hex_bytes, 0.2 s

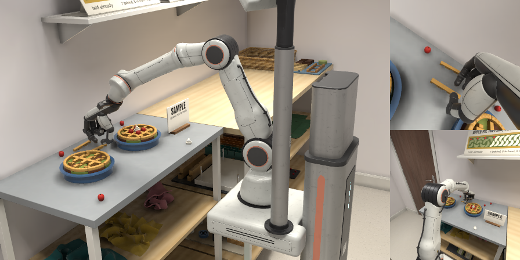R -404 684 1688, 0 100 -1, -84 1 54, 8, tips 24 45 154, 25 88 156, 9 62 105, -14 57 94, -30 55 84. Base. Camera 1564, -1 35 94, 100 4 0

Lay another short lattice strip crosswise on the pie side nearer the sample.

80380989C80B7FC7FFF02800800800800800800800800800800800800800800800800800800
